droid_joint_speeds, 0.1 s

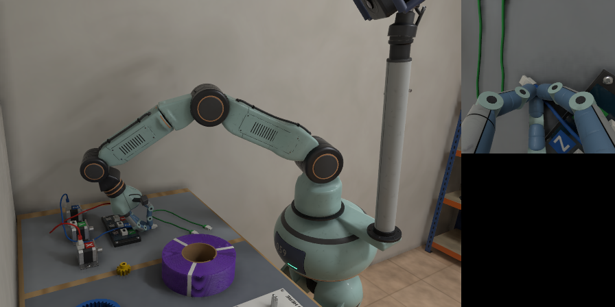R joints 20 50 67 -7 84 -17, 428 -220 15, -54 1 -84, 84 -2 -54, 3, tips 0 -11 147, 8 2 146, -9 2 146. Torso joints 202. Base. Camera 717 724 552, -50 -82 -29, -86 51 6

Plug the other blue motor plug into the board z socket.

[0.00, -0.02, 0.03, 0.00, -0.01, 0.00, 1.00, 0.000, 0.000, 0.000, 0.000, 0.000, 0.000, 0.000, 0.000, 0.000, 0.000, 0.000, 0.000, 0.00]
